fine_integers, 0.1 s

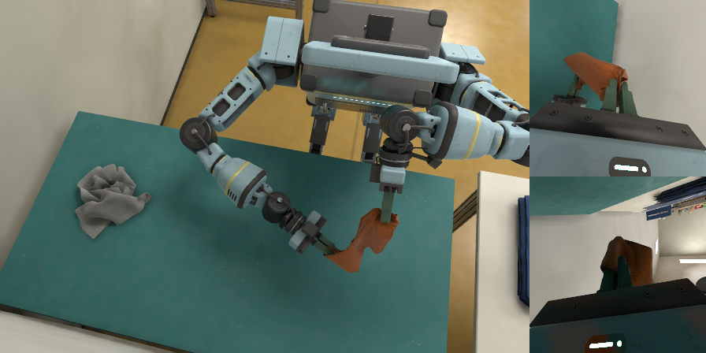R 585 2 967, 44 89 -12, -89 45 -1, 4. L 541 81 1201, 73 7 -68, 68 -10 72, 6. Base. Camera 901 -79 2106, -40 -12 -91, -21 98 -4
58501,212,96656,-9305,14922,8150,387,54099,8109,120068,18320,17044,8713,636,0,0,0

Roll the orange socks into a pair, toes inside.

58502,111,96556,-5964,17290,11379,229,52490,8725,118361,18675,16022,8042,695,19,-4,-1
